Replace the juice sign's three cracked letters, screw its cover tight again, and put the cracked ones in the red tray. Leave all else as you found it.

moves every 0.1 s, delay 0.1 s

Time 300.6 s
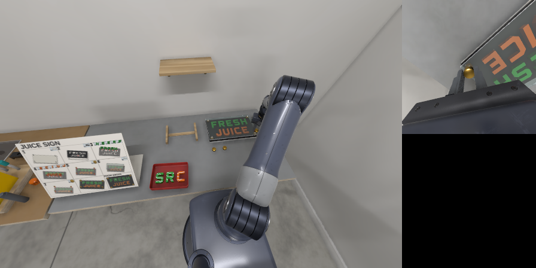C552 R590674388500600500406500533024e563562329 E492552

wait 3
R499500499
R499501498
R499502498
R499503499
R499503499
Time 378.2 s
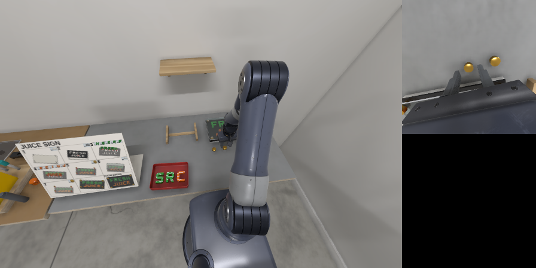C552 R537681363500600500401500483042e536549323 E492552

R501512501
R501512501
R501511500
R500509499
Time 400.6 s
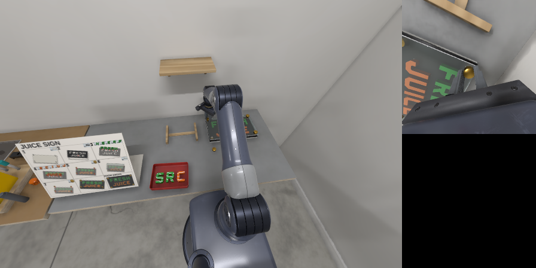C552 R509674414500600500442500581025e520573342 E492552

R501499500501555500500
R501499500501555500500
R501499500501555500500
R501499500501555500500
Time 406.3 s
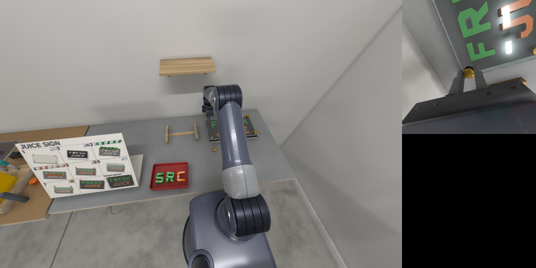C552 R512678417500600499489499401024e522578345 E492552

R500499500502555500500
R500499500502556500500
R500499500501555500500
R500499500501555500500
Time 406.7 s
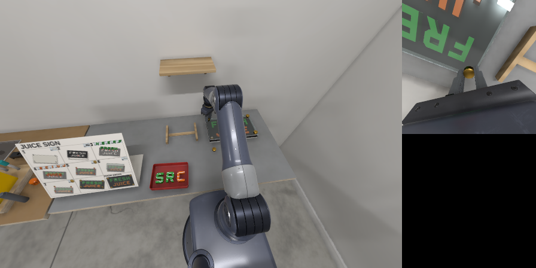C552 R512678417500600499419500441024e522578345 E492552

R500499500501555500500
R500499500501555500500
R500499500501555500500
R500499500501555499500
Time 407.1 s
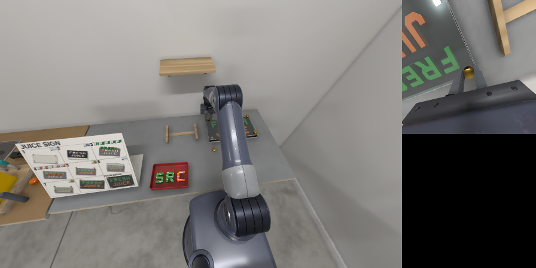C552 R512678417500600500402500521024e522577345 E492552

R500499500501555499500
R501499500501556500500
R501499500501556500500
R501499500501555500500
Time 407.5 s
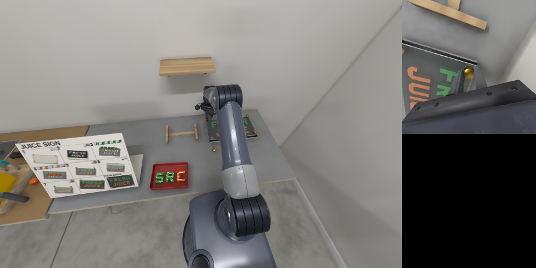C552 R509674414500600500451500587024e520573342 E492552

R501499500501555500500
R501499500501555500500
R501499500501555500500
R501499500501555500500
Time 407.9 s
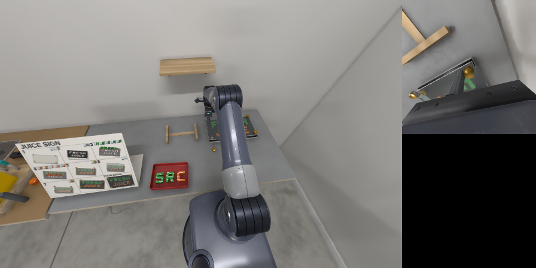C552 R510674414500600500531500595024e520573342 E492552

R501499500501556500500
R501499500501555500500
R501499500501552500515
R501499500501532500508
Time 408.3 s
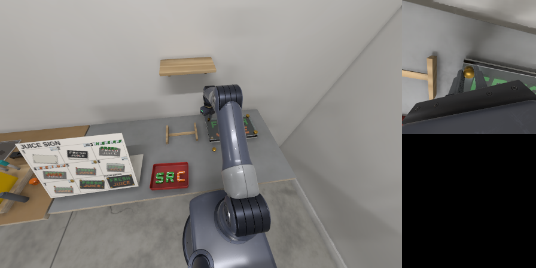C552 R510674415500600500591500542029e520573342 E492552

R500500499501511500500
hold
R500499498500496500500
R501499499500477499500
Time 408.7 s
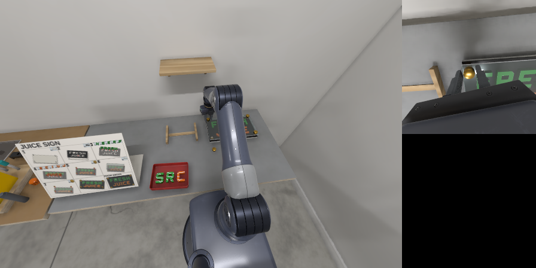C552 R510674415500600500594500535032e520573342 E492552

R501499499500456499500
R500499499500446500500
R500499499499445500500
R501500499499445500500
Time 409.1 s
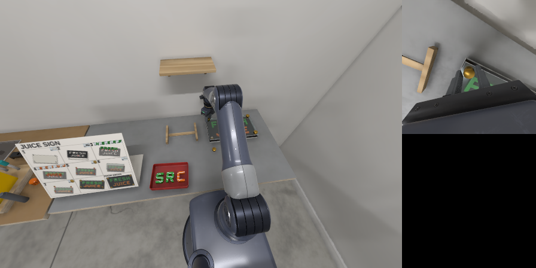C552 R510674415500600500546500589032e519573342 E492552

R501500499500445500500
R501499499500445500500
R500499499500445500500
R500499499500445500500
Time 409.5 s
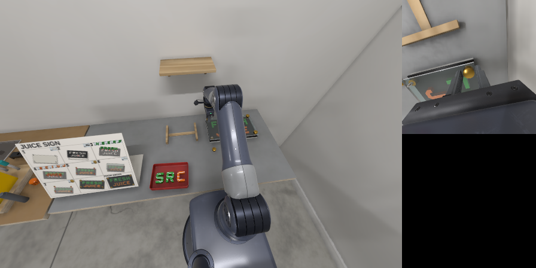C552 R510674415500600500465500594032e519573342 E492552

R501499499500445500500
R501499499500445500500
R500499499500445499500
R500499499500445499500
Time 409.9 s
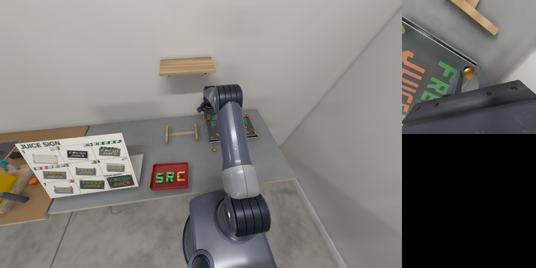C552 R510674415500600500407500536032e519573342 E492552

R500499499499445500500
R501500499499445500500
R501500500500446500500
R501499499500446500500
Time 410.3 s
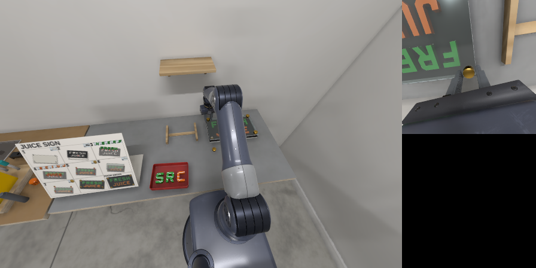C552 R510674415500600500411500455032e520573342 E492552

R501499499500445500500
R500499499500445500500
R500499499500445499500
R500499499500444499500
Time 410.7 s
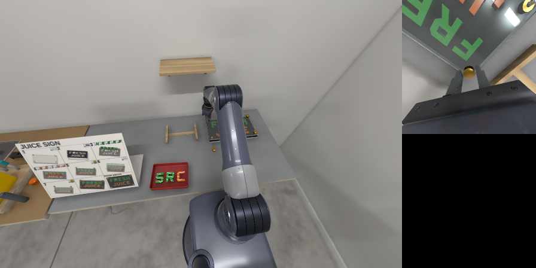C552 R510674415500600500473500404032e519573342 E492552

R501499499500445500500
R501499499500445500500
R501499499500445500500
R500499499500445500500
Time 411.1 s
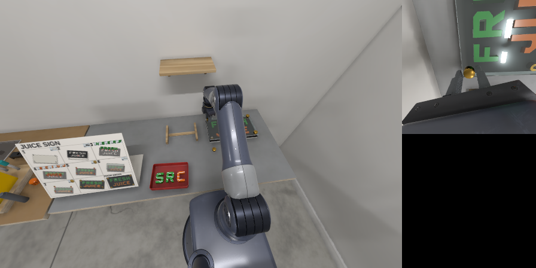C552 R510674414500600500554500416032e520573342 E492552

R500499500500445500500
R500499500500445500500
R501500499500448499500
R501499499500467500500
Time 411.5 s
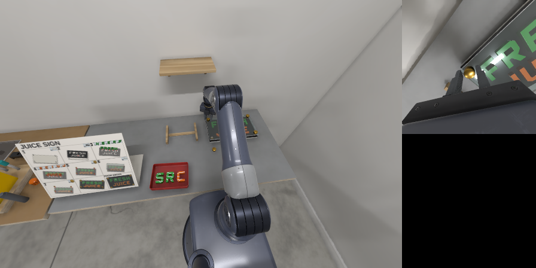C552 R510674415500600500598500482032e519573342 E492552

hold
R501499499500499500500
R500500499500500500486
hold
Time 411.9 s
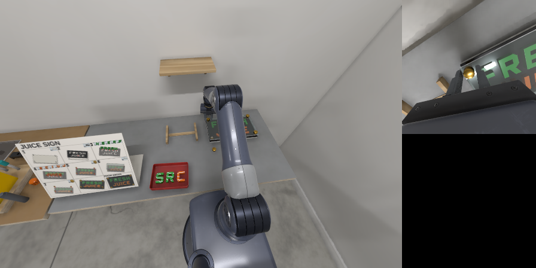C552 R510674415500600500600500492027e519573342 E492552

hold
R500499499
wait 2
R500499499501522500490
R500499499501543500500
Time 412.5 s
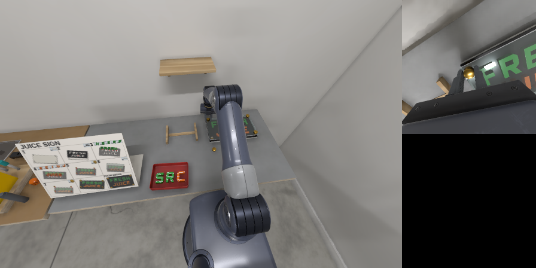C552 R512678418500600500598500479025e522577345 E492552

R500499499500550500500
R500499499500551501500
R500499499500551501500
R500499499501552501500
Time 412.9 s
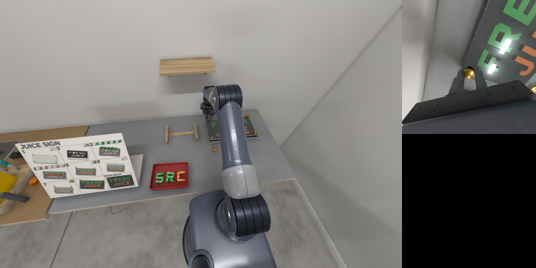C552 R512678418500600500556500417025e522578345 E492552

R500499499501552500500
R500499500501551501500
R500499500501551501500
R500499500501551501500
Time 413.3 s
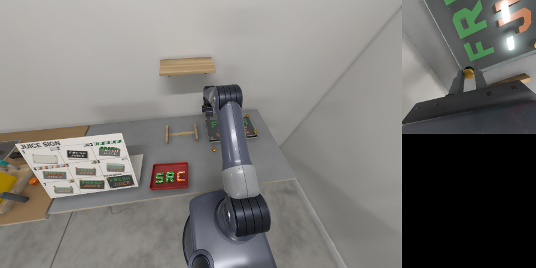C552 R512678417500600500482500402025e522578345 E492552

R500499500501551500500
R500499500501551500500
R500499500501551500500
R500499500501551500500
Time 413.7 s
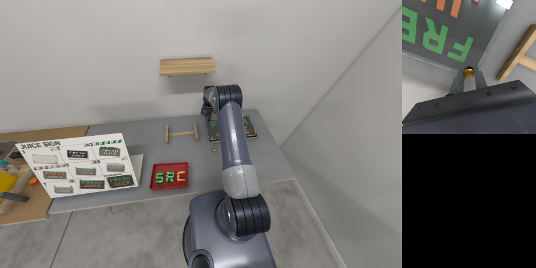C552 R512678417500600499418500442025e522578345 E492552

R500499500501551500500
R500499501501551500500
R500499501501551500500
R500499501502551500500
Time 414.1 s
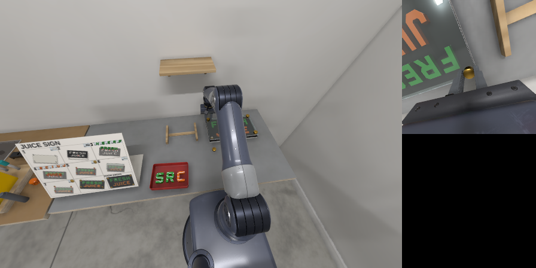C552 R512678417500600499401500517025e522578345 E492552

R500499501502551500500
R501499501501551500500
R501499500501551500500
R501499500501551500500
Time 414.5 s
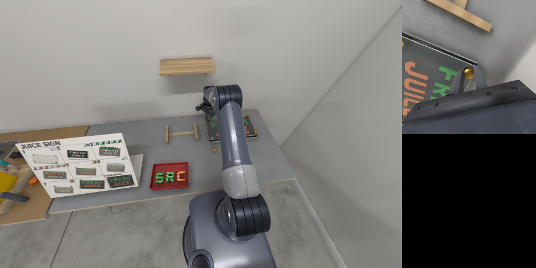C552 R509674414500600500442500581025e519573342 E492552

R501499500501551500500
R501499500501549500500
R501499500501537500500
R501499500501525500500
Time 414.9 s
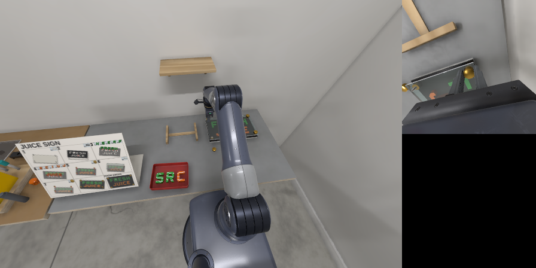C552 R509674414500600500506500600025e519573342 E492552

R501499500501518500500
R501499500501517500500
R501499500501518500500
R501499500501518500500
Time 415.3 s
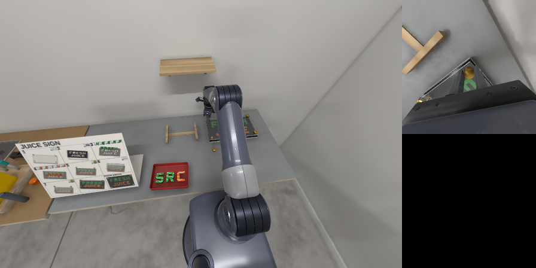C552 R509674414500600499533501594025e520574342 E492552

R501499500501517500500
R501499500501518500500
R501499500501518500500
R501499499501517500500
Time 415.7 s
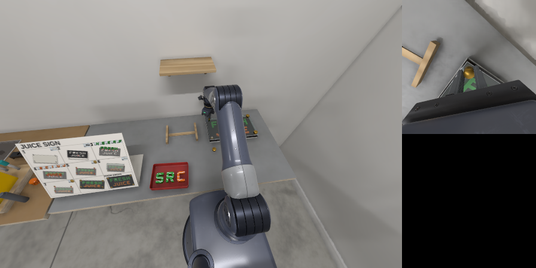C552 R509674415500600499557500582025e520574342 E492552

R501499499501513500500
R501499499501508500500
R501499499501506499500
R501499499500507499500
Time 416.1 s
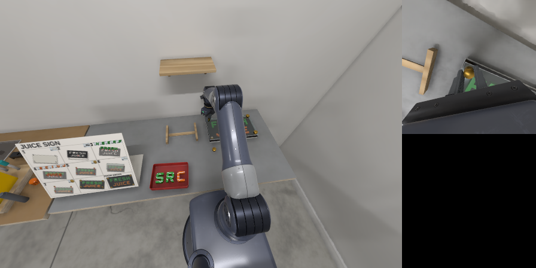C552 R510674415500600500568500573025e520573342 E492552

R501499499500507500500
R501499499500506500500
R501499499500506500500
R501499499500507500500
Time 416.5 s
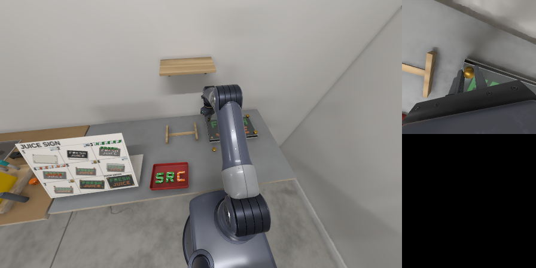C552 R510674415500600500574500567025e520573342 E492552

R501499499500499500500
hold
hold
hold
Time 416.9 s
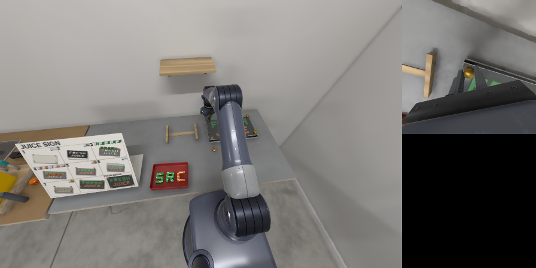C552 R510674415500600500574500567025e520573342 E492552

hold
R501499499500499500517
hold
hold
hold
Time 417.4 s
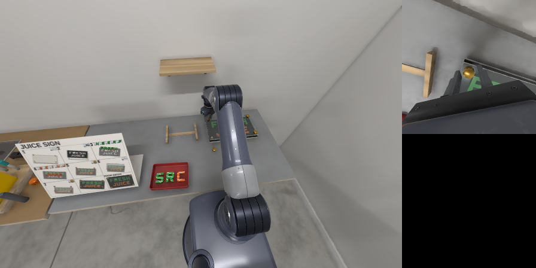C552 R510674414500600500574500568042e520573342 E492552

R500498499500499500500
R500491499500495500500
R501485496500490500500
R503487480500485500500
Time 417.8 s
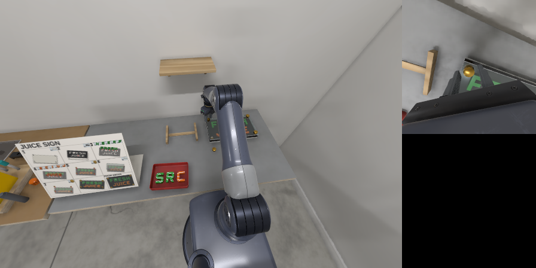C552 R510671414500600500568500573042e520571341 E492552

R505492464500482500500
R507496453500481500500
R508498447500481500500
R509499446500481500500
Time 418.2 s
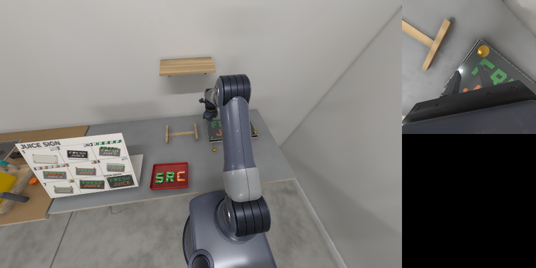C552 R512669395500600500545500589042e521556331 E492552

R508499446500481500500
R508499445499482500500
R508499447499482500500
R508499452499481500500
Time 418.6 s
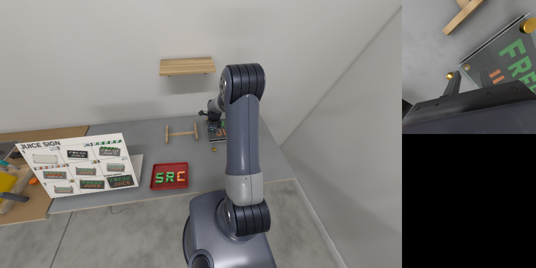C552 R515669372500600501518499598042e522544320 E492552

R507499459499482500500
R505500471500485500500
R503500482500484500500
R501499491499471500500
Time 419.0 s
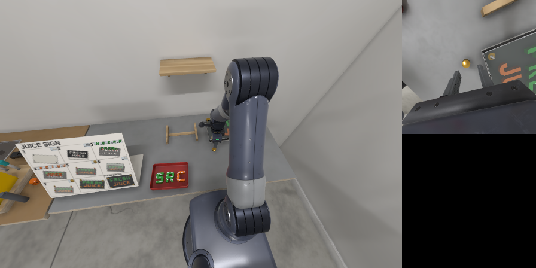C552 R517669359500600501492499600042e523539313 E492552

R500499497499457500500
R500500500500451500500
R501500500500450500500
R501500499500451500500
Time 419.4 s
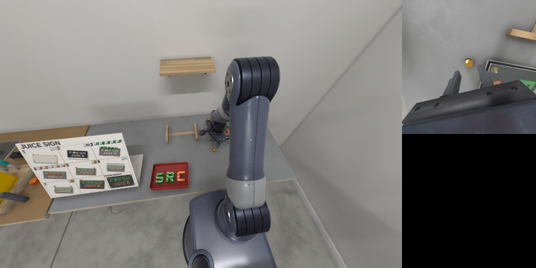C552 R517669358500600500429500571042e524539313 E492552

R501499499500451500500
R500499499500451499500
R500499500500451499500
R500500500500450500500
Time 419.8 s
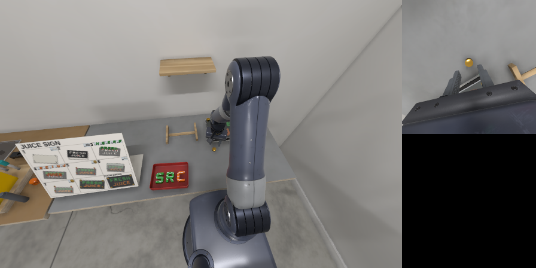C552 R520673361500600500400500504042e526544316 E492552

R501500500500450500500
R501500499500451500500
R501501499500455500500
R501507499500473500500
